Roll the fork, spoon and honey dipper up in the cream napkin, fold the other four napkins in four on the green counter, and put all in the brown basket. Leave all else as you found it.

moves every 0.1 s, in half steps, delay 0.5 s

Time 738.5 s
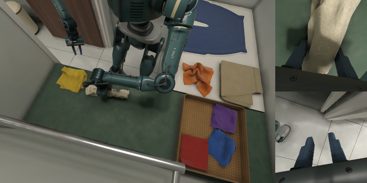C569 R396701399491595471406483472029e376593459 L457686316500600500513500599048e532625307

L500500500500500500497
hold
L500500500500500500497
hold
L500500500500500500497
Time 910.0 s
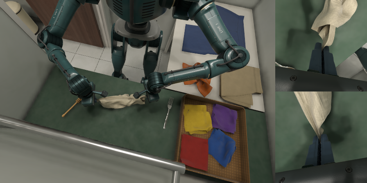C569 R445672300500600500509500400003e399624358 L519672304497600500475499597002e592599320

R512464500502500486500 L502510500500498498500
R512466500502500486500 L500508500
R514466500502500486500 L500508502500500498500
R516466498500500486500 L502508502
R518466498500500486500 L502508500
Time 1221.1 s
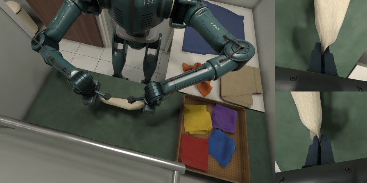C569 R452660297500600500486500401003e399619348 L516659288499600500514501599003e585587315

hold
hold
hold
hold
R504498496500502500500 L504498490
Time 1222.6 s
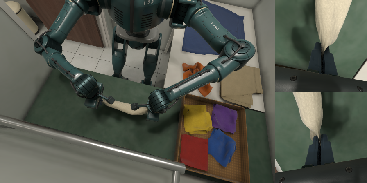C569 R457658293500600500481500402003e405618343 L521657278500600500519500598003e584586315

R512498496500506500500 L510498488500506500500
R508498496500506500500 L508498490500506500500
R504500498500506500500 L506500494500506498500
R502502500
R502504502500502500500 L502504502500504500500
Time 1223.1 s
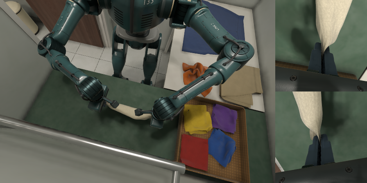C569 R462658290500600500475500403003e409618340 L525656272500600500524500597003e584587315

R504508508 L502508506
R504514512 L504512512
R504516514 L504516516
R504518516 L506518516
R504518516 L506516514
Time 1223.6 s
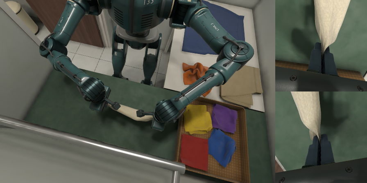C569 R463658290500600500471500404003e411618340 L526657271500600500529500596003e585588315

R504514514 L504514514e506500502
R504514514 L504514514e508498504
R504514514 L504512514e508498504
R504514514 L504512514
R504512514 L504512514
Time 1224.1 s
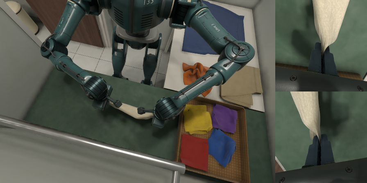C569 R465662294500600500471500404003e409621342 L527661274500600500529500596003e587589316

R504512514 L506514516
R504512514 L506512514
R504512514 L504510514
R504510512 L504510512
R502506508 L504508508
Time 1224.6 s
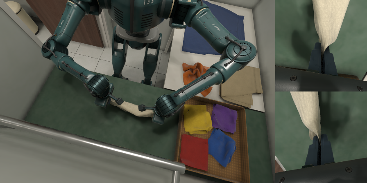C569 R466666297500600500471500404003e408623343 L528665278500600500529500596003e589589317

R500504506 L502504506
hold
hold
R500500500 L500500500
hold
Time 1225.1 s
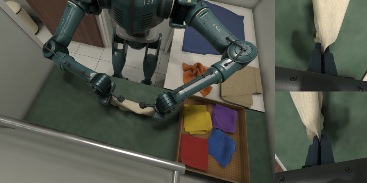C569 R467669301500600500471500404003e408625344 L529668281500600500529500596003e591591318

hold
R502502504 L500502504
R502506508 L502506508
R504512512 L504510512
R504514514 L504514516
R506514516500502500500 L506516516
R506514516 L506514516
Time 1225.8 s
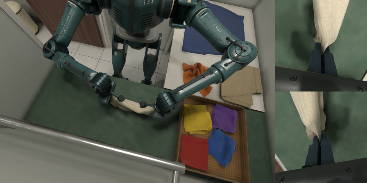C569 R467669301500600500471500404003e408626345 L529668282500600500529500596003e591591318

R504516516 L506514516
R504516516 L504514516
R506514516 L504514516
R506514516 L504514516
R504514514 L506514516
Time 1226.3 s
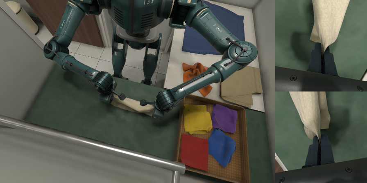C569 R468672305500600500470500404003e407628346 L530671286500600500529500596003e594592319

R504514514 L506514516
R506514516 L504514516
R506514516 L504512516
R504514516 L504512516
R504512514 L504514516
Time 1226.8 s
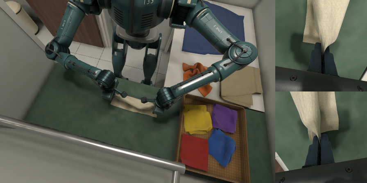C569 R469676309500600500470500405003e407631348 L532675290500600500529500596003e595594320

R504512514 L504514514
R504514514 L504512514
R504514512 L504512514e502500500
R504512512 L504512512e502498502
R504510510 L502510510
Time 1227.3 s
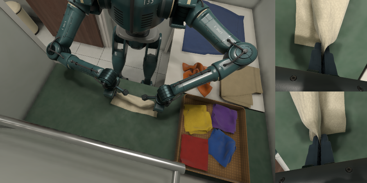C569 R471680313500600500470500405003e406633350 L533679294500600500529500596003e597596321

R504510510 L504510510
R502508508 L502508508
R502506506 L502506508
R502506506 L502506506
hold
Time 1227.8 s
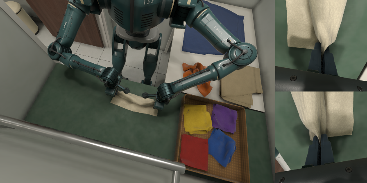C569 R472684317500600500470500405003e406635351 L534682298500600500529500596003e598596321

L500502500
hold
hold
hold
hold
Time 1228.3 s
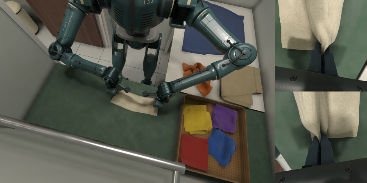C569 R473685318500600500470500404003e406636352 L534684300500600500529500596003e598597322

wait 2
R498502500504500498500 L500500500506500500500
R498500500510500496500 L500498500510500498500
R498496500516500496500 L502496498516500494500
R500494498520500494500 L502494498520500494500
R500494498520500494500 L500494500522500494500
R498494498520500494500 L498494500522500494500
R498496498522500494500 L500496498522500492500
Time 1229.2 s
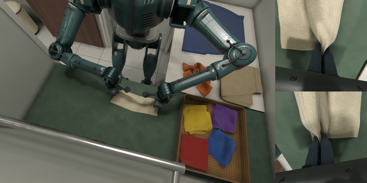C569 R473685319502600504470504405003e406636352 L534684300501600504529496596003e598597321

R500498500522500494500 L500498498522500492500
R500498500522500494500 L500498498522500494500
R498498498522500492500 L500496498520500494500
R500498498522500492500 L500498498522500492500
R498498498522500494500e510486484 L500498498522500492500
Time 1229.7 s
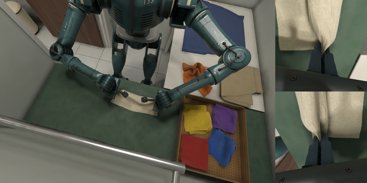C569 R472684318507597523471524407003e409636350 L534683299507597524528475593003e591598318

R498496496522500494500e508478480 L500498498522500494500e466508488
R498496496522500494500 L500496498522500494500
R500498496522500494500e516484484 L500496496522500492500
R500500496520500494500 L500498496520500492500
R498500494520500494500e522488484 L500502494520500492500
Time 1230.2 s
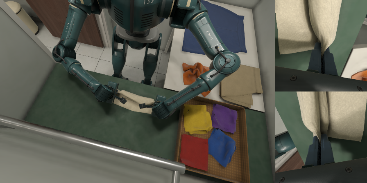C569 R472683318513589543474545415003e412635347 L534682299513589543526455585003e583602314

R498504494522500492500 L498504494522500494500
R496504494520500494500e526490484 L498506492520502494500
R498506494516500496500 L498506494516502494500
R498502494512500496500 L498504496512500496500
R500502498508498496500 L498502498508500498500
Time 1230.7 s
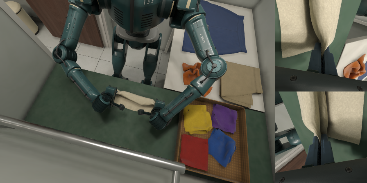C569 R472683317518578560477563426003e417631343 L534682298518578560522437574003e573606312

R500502498504500498500 L500500500504500498500
L500500500
hold
hold
hold
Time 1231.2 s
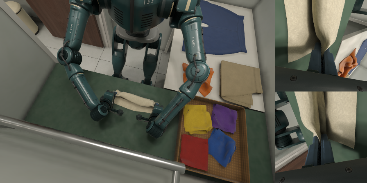C569 R471684315522568570481574435003e423630340 L534683297521567571520426564003e562612311

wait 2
R500500500500498500510 L502500498500500500510
R500500500500498500512 L502500498500500500512
R498498496 L500498496
R498496494498500502500 L498498492498500500503
R496494488 L496496488
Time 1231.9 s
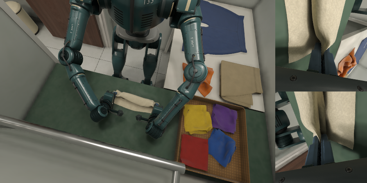C569 R471684315522567571480574436003e424630340 L534683297522567571520426564003e562613311

R496494484498500502500 L494496484496500502500
R494494480496500500500 L494496480496500502500
R494494478496500500503 L494494476496500502500
R492494478496500502500 L494492478496500500500
R494492480496500502500 L494492480496500500504
